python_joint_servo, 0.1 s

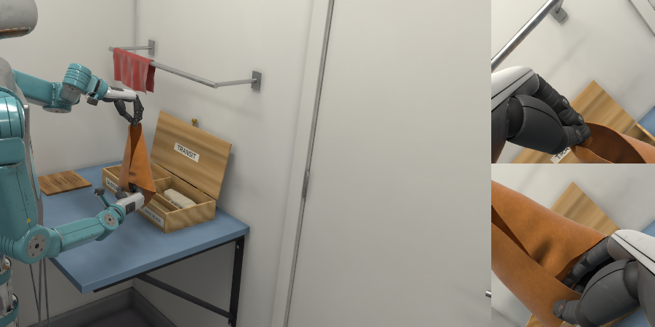R joints 5 -1 -33 77 132 -17 -42, 427 109 967, 13 99 3, 99 -13 0, 11, tips 15 32 124, 21 59 126, 4 58 126. L joints 62 33 -59 137 16 -109 69, 455 124 1184, 38 2 -92, -92 -4 -38, 0, tips 12 -45 123, 21 -43 122, 5 -53 126. Torso joints 424. Base. Camera -52 -1382 1675, 49 80 -36, 87 -49 9
right.servo_j([0.089, -0.023, -0.581, 1.349, 2.310, -0.296, -0.736])
right.gripper.move(0.011)
right.move_thumb(0.015, 0.032, 0.124)
right.move_index(0.021, 0.059, 0.126)
right.move_middle(0.004, 0.058, 0.126)
left.servo_j([1.087, 0.569, -1.024, 2.386, 0.281, -1.910, 1.204])
left.gripper.move(0.000)
left.move_thumb(0.012, -0.045, 0.123)
left.move_index(0.021, -0.043, 0.122)
left.move_middle(0.005, -0.053, 0.126)
torso.move(0.424)
base.move(0.000, 0.000, 0.000)

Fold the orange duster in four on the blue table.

right.gripper.move(0.003)
right.move_thumb(0.015, 0.036, 0.124)
right.move_index(0.021, 0.053, 0.126)
right.move_middle(0.004, 0.052, 0.125)
left.move_thumb(0.020, -0.079, 0.103)
left.move_index(0.018, -0.026, 0.112)
left.move_middle(0.005, -0.039, 0.118)
base.move(0.000, 0.000, -0.001)
